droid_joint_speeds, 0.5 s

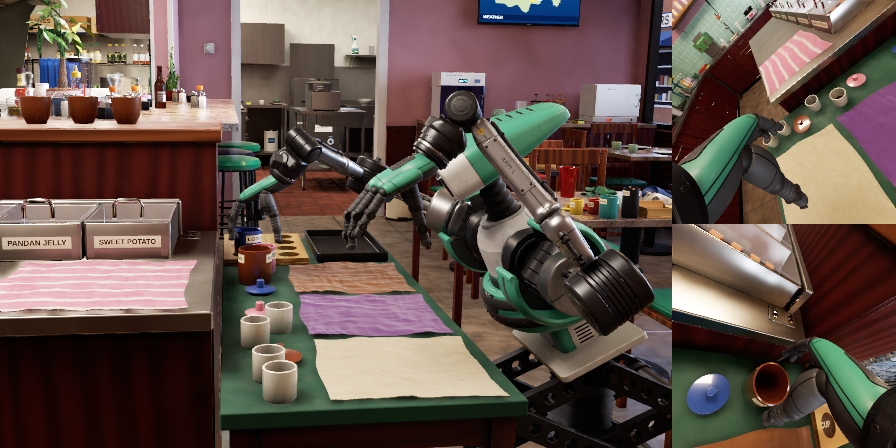R joints 139 35 -86 90 72 -99 76, 665 -143 103, -1 2 -100, 90 -44 -2, 89, tips 15 -5 125, 23 99 125, 6 99 126, -10 40 66, -22 39 60. L joints 150 82 -69 111 95 -104 30, 479 357 195, 1 0 -100, -100 0 -1, 96, tips 15 12 123, 21 -106 124, 4 -106 125, -13 -107 122, -28 -104 102. Torso joints 29. Base. Camera 718 1493 432, -13 -97 -18, -99 13 2

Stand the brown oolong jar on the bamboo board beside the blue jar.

[-0.10, 0.04, -0.03, 0.10, -0.07, 0.06, 0.07, 0.07, 0.000, 0.000, 0.000, 0.000, 0.000, 0.000, 0.000, 0.000, 0.000, 0.000, 0.000, 0.000, 0.000, 0.000, 0.000, 0.00, 0.00, 0.00, 0.00, 0.00, 0.00, 0.00, 0.00, 0.000, 0.000, 0.000, 0.000, 0.000, 0.000, 0.000, 0.000, 0.000, 0.000, 0.000, 0.000, 0.000, 0.000, 0.000, 0.000, 0.000, 0.000, 0.000]
